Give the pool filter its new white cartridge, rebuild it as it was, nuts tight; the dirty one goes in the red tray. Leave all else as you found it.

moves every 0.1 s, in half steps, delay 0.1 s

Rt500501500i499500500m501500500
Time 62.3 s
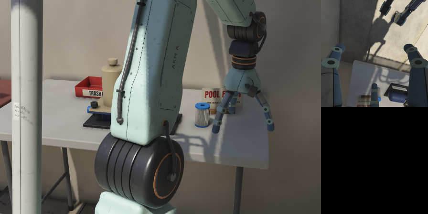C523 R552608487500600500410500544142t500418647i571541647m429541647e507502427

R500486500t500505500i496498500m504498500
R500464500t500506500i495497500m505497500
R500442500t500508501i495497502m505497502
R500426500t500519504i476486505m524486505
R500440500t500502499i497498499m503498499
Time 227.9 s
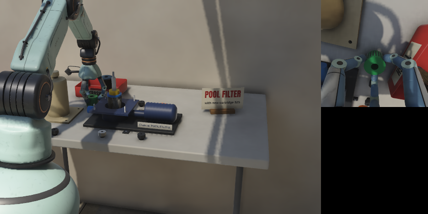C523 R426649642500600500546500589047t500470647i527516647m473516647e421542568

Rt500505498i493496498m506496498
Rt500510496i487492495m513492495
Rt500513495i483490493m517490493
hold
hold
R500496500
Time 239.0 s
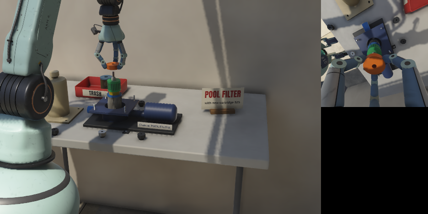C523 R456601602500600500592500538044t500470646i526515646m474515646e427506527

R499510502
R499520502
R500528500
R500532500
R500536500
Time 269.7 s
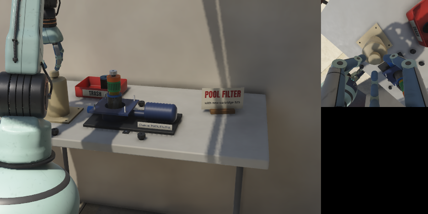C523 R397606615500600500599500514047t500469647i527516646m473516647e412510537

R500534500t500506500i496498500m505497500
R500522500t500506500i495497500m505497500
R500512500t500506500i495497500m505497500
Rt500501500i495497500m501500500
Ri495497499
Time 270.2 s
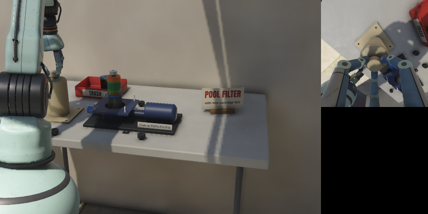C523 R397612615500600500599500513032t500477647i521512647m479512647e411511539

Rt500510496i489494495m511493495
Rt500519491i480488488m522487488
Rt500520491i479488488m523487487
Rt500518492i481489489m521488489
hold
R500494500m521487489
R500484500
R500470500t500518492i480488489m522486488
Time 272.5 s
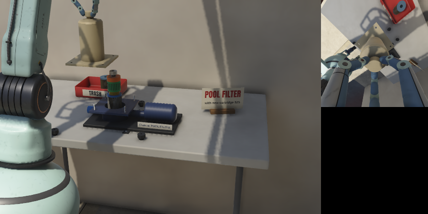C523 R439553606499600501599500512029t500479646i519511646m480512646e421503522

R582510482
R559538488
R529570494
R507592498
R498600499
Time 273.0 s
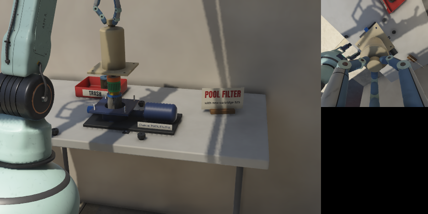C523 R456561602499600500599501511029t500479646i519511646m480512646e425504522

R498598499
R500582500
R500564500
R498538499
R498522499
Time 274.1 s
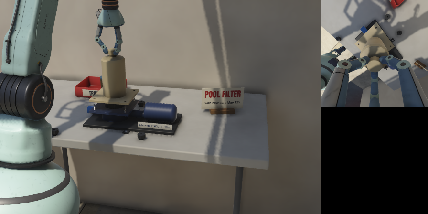C523 R455588602500600500599500512029t500479646i519511646m480512646e426505524

R497510500
R500506500
R501508498
R501512498
R500514500
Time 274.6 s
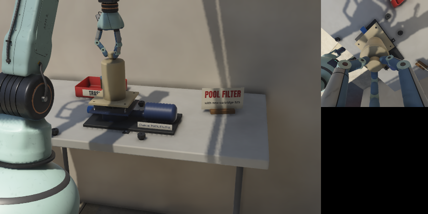C523 R455591602500600500599500511029t500479646i519511646m480512646e426505524

R500516500
R498518499
R498516499
R500512500i473485483m527481482
R500508500
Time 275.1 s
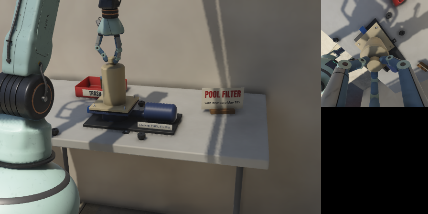C523 R455596602500600500599500511029t500479646i519511646m480512646e426505526

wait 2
Rt500518492i479488488m522486488
Rt500506498i493496497m508495497
Rt500499500i501500500m499500500
Rt500497500i503501500m497501500
R500500500t500495500i504502500m496502500
Rt500491500i507504500m493504500
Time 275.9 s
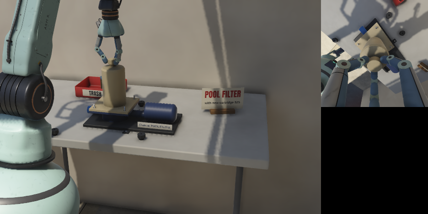C523 R455597602500600500599500511034t500476647i521513647m477513647e427506526

Rm495503500
Rt500496500i504502500m498502500
hold
R500494500
R500486500
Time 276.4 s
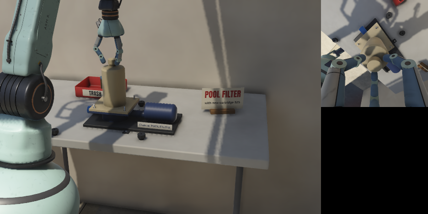C523 R455597602500600500599500511048t500468647i527516647m472516647e427506526

R500476500
R502468501498500499500t500502500m501500500
R506460511497496500500t500507498i492495498m508495498
R514462523497490500500t500504500i497498500m503498500
R531492546496486499500t500509497i489494496m511494496
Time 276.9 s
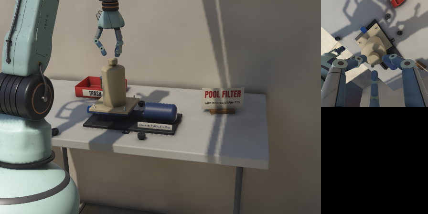C523 R456588603500600499599500513040t500472646i524514646m476514646e426505525

R545530566494486500500t500499501i501501501m499501501
R547560573496486502500
R542574564496486502500
R536582553497484500500
R531588546497484500500
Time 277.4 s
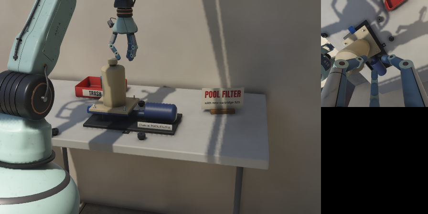C523 R467600620500600494597502526039t500472647i523514647m476514647e434518544

R528594543497486500500
R527594539497486500500
R524594537496484502500
R522596535496484502500
R523598534497486500500
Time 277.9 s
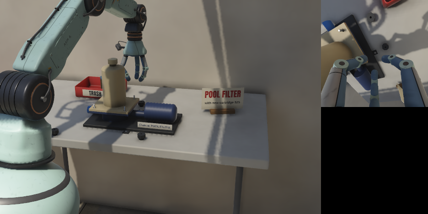C523 R474625631499599489592505540040t500472647i524514647m476514647e442538559

R522596533497486500500
R517576526497488500500
R512550516497492500500
R506526508
hold
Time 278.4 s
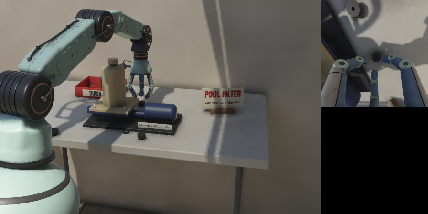C523 R479645637500599485587508548040t500472647i524514647m476514647e446560569

hold
hold
hold
R500512500
R501526498t500506500i496497500m505497500
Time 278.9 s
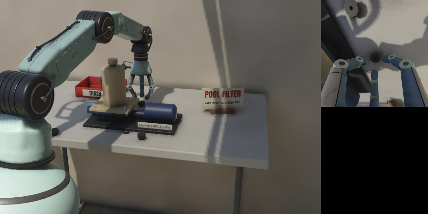C523 R479645638500599486587507549040t500472647i524514647m476514647e446562570

R501532498
R500530500t500506500i495497500m505497500
R500520500t500506500i495497500m505497500
R500510500t500506500i495497500m505497500
R500504500t500501500i495497500m505497500
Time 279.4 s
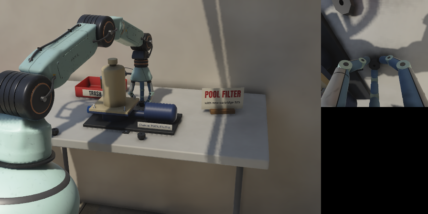C523 R479652638500599486587507549026t500480647i519511647m482511647e447565571

Rt500506497i492496496m508495496
Rt500512494i485492492m515491491
R498504499t500518491i480489487m521488486
hold
Rt500516492m521489488
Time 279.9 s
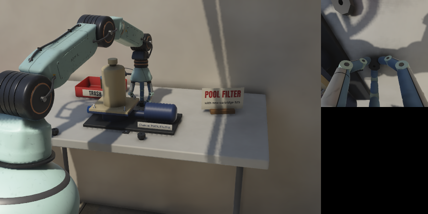C523 R479653637500599486587507549022t500482646i516509646m483509646e446565571

Ri482490489
R500496500
R500490500
R500478500
R500468500
R500460497500510500500
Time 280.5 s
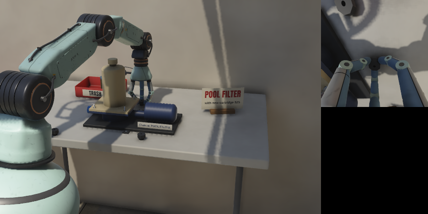C523 R479651637500599486587507548022t500482646i517509646m483510646e446564570

R499456492500522500500
R497454479501528498500
R494452468501532498500
R492454458502534501500
R490460454500532503500i481490490m520487488
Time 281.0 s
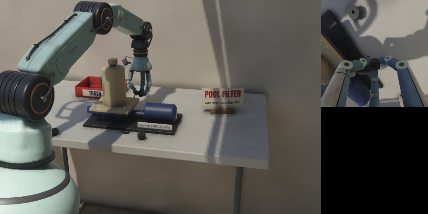C523 R478639633498599487595506531022t500482646i517509646m483510646e446552566

R490466451499532502500
R488468450497532500500
R488468450498534499500
R488472450499532502500
R490478460499526502500
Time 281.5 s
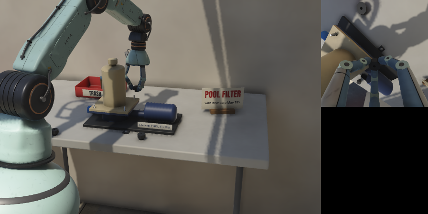C523 R475629620494599489600506500022t500482646i517509646m483510646e444534556

R495484472499518502500
R498492487
hold
R500500500498500499500i480491489
hold
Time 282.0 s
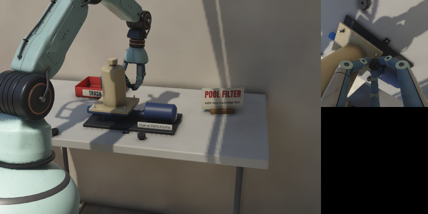C523 R474626614491599489599507486022t500482646i517509646m483510646e443528551

hold
R500516500
R497530500502500501500
R497528500
R500514500
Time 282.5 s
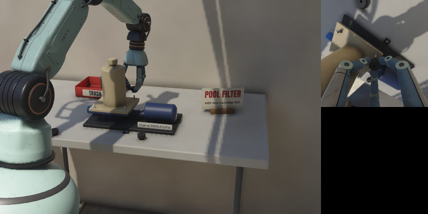C523 R473629613491599489599507486022t500482646i516510646m483510646e443529551

R500508500
R500508500
R500508500
R500506500
R500504500
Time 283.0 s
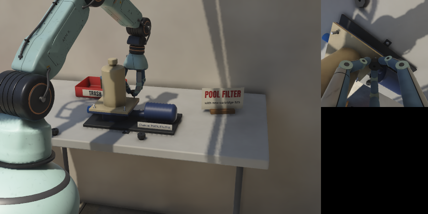C523 R473632614491599489599507486022t500482646i516510646m483510646e443530552

hold
hold
hold
R500504500
R500508500500502500500
R500510500500512500500
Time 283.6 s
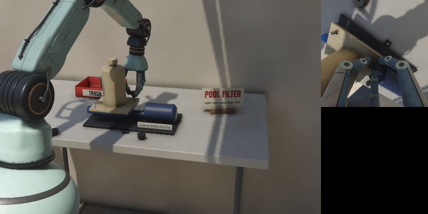C523 R473633614491599490599507486022t500482646i516510646m483510646e444531552

R501508498500522500500
R501504498500530500500
R501500498500536500500i481490489m521488487
R501500498500538500500
R503500500500536500500
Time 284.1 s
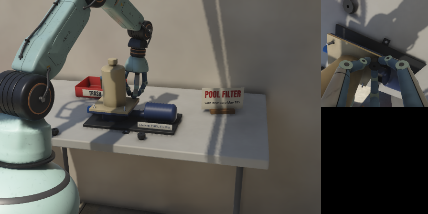C523 R473634614489599492593507465022t500482646i517509646m483510646e444531552

R503500500500536500500
R503500500500538500500
R501500498500538500500
R501500498500534500500
R503500500500520500500
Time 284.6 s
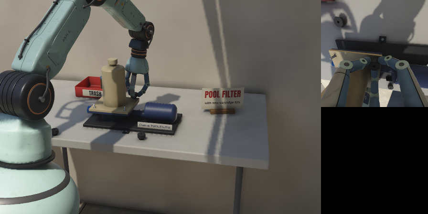C523 R473634614487599497573508433022t500482646i517509646m483510646e445530551

hold
R500500500500502500500
Ri480492490
hold
Rt500512495i485494493m516490492
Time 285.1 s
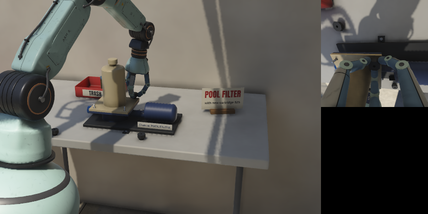C523 R473634614486599498569508428022t500482646i517509646m483510646e445529550

Rt500504499i495497498m506497498
R503498500t500499500i501500500m499500500
Rt500497500i503501500m498502500
R500498500499498502500t500496499i504502499m496503499
R500498500497488503500t500483499i514509500m486508499
R502500501496478507500t500485500i512508501m488507500
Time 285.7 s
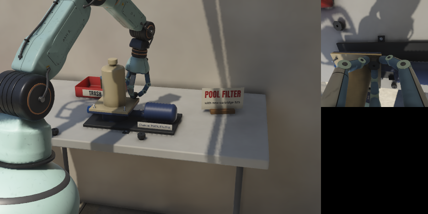C523 R474634614486599497569508428028t500478647i519510646m481511647e445529550

R502500501496472510500t500490500
R502500501495472512500i503502500
R500498500495472509500
R503500503495474509500
R511504512498484506500
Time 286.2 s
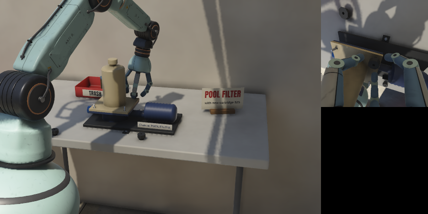C523 R474634613479597488585512449056t500464646i531518647m469518647e447534554

R520508523
R523508528
R519510524
R497506513
R473502500
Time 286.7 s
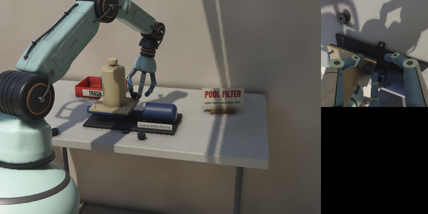C523 R478636619478597486587513452056t500464646i531518647m469518647e451543558

R463500497
R466500502m500497500
R472500510
R479500521m503493499
R488500529m505492499
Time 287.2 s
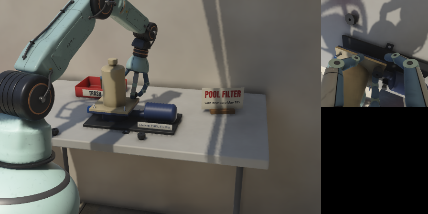C523 R470636620478597486587513453060t500464646i531518647m464523648e447540558

R499500531m508492498
R512500529m510494498
R521500521m510496498
R529500512m510498498
R533504499m507503499
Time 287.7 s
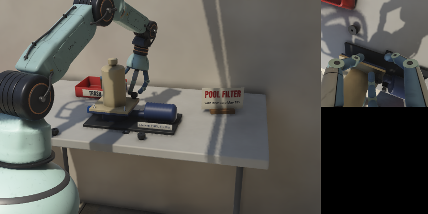C523 R472635626478597486587513452054t500464646i531518647m468509645e448547562

R532504488m504506500
R524504479m500510502
R512504471m496512503
R502504467m493513504
R488504471m489512504
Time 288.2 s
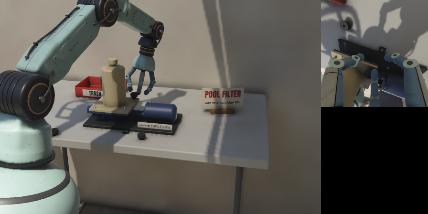C523 R477635623478597486587513452047t500464646i531518647m480512643e451547561

R479502479m488508503
R472500489m490507503
R470500498m491502502
R472500510m495498501
R480500520m498496500
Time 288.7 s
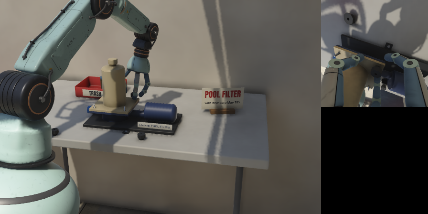C523 R471636619478597486587513452061t500464646i531518647m466528648e448540558

R492502527m501494500
R501502530m505491499
R512500529m510488498
R521500524m515489498
R532500512m517492497
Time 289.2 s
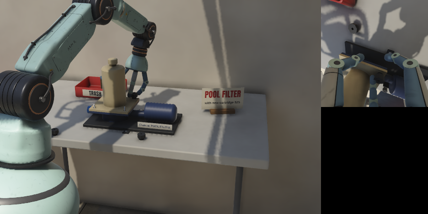C523 R470636625478597486587513452063t500464646i531518647m456517648e447545561

R537500500m518499497
R532502488m513506499
R524504479m506509501
R512504471m501511502
R502504467m495511503
